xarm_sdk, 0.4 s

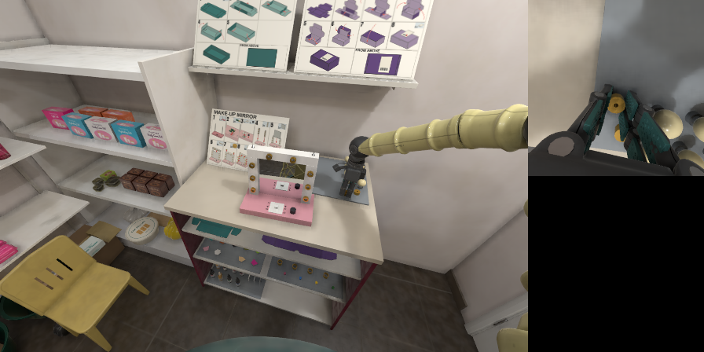R 846 -336 29, 0 0 -100, 93 -36 0, 22. Base. Camera 136 4 677, 78 4 -63, 5 -100 0
arm.set_servo_cartesian([845.7, -335.6, 29.4, 180.0, 0.1, 69.0])
arm.set_gripper_position(168)
base.move(0.0, 0.0, 0.0)

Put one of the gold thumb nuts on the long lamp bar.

arm.set_servo_cartesian([845.0, -336.3, 34.4, 179.9, 0.1, 69.0])
arm.set_gripper_position(123)
